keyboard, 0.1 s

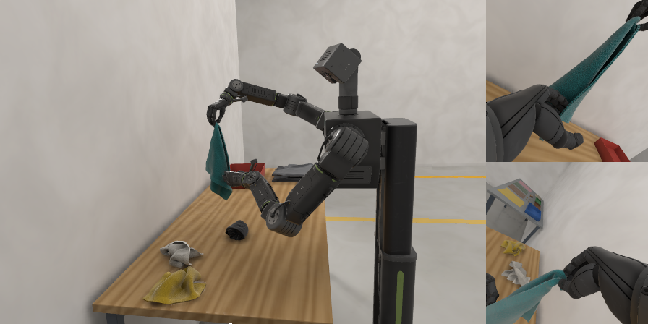R -131 174 1562, -24 96 -14, -62 -26 -74, 1, tips 14 35 103, 17 49 105, 4 48 105, -10 43 102, -24 45 92. L -59 396 1534, 2 9 100, 100 -1 -2, 49, tips 13 -9 104, 17 -70 105, 3 -70 105, -10 -70 102, -23 -72 91. Base. Camera 676, -1 22 98, 100 6 0

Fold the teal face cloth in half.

R> x1 L> w1 x1
